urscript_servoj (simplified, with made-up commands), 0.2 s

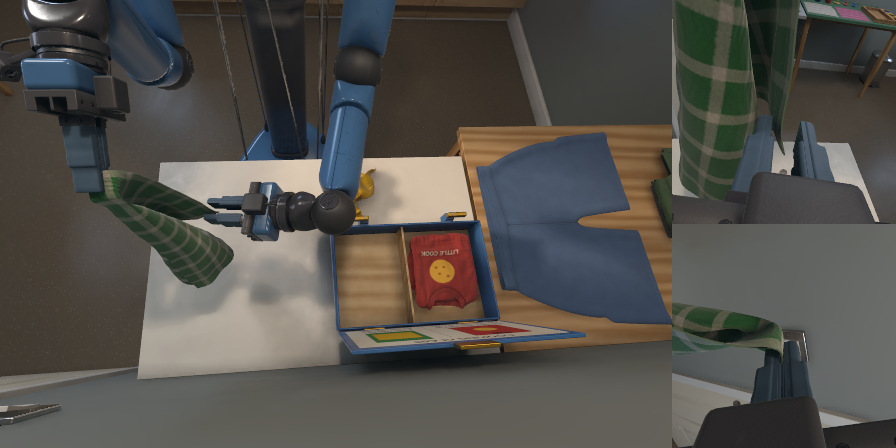R joints -6 17 142 -5 -98 -88, 564 -183 565, 88 0 -47, 47 0 88, 2. L joints -12 22 78 73 -90 -80, 524 -100 350, -15 -94 -29, -99 16 0, 20. Torso joints 837. Base. Camera 751 64 947, -31 9 -95, 6 100 7
right: servoj([-0.1113, 0.3046, 2.4821, -0.0957, -1.7093, -1.5318])
right: rq_move(250)
left: servoj([-0.2164, 0.3808, 1.3594, 1.2700, -1.5639, -1.3934])
left: rq_move(201)
set_torso([0.837])
set_base([0.000, 0.000, 0.0000])

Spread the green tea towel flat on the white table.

right: servoj([-0.1114, 0.3043, 2.4822, -0.0957, -1.7083, -1.5327])
right: rq_move(255)
left: servoj([-0.2201, 0.3786, 1.3613, 1.2692, -1.5596, -1.3924])
set_base([0.000, 0.000, -0.0002])
